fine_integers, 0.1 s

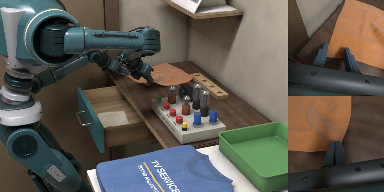R 526 56 844, 64 24 -73, 35 -94 0, 2. L 494 268 817, 79 18 -59, 22 -97 0, 37. Base. Camera -286 -1537 1567, 40 82 -41, 90 -44 -1
52568,5605,84384,-27613,-4926,-10857,179,49384,26792,81668,-26904,-3023,-13723,3664,0,0,0

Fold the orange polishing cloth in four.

52580,5612,84367,-27620,-4907,-10849,78,49393,26515,81468,-26909,-3020,-13710,2664,1,-14,1
